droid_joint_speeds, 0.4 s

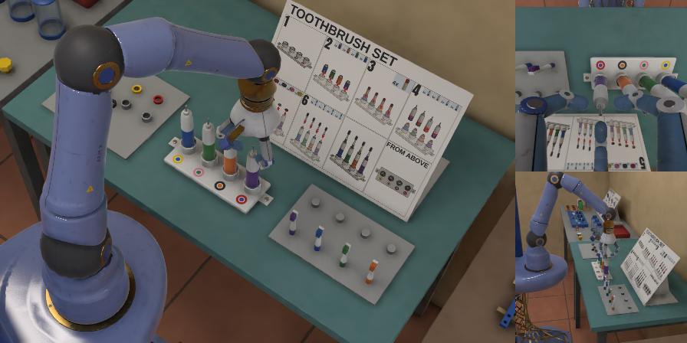R joints -21 16 -38 113 12 54 -83, 447 -79 994, 0 0 -100, 50 86 0, 38, tips 0 -27 132, 23 14 132, -24 13 133. Torso joints 530. Base. Camera -285 -560 2186, 48 31 -82, 58 -81 4

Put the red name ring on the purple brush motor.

[-0.18, -0.09, 0.06, -0.13, -0.10, 0.18, 0.31, 0.77, 0.000, 0.006, 0.000, -0.004, -0.004, 0.000, 0.006, -0.003, 0.000, 0.000, 0.000, 0.000, 0.000]
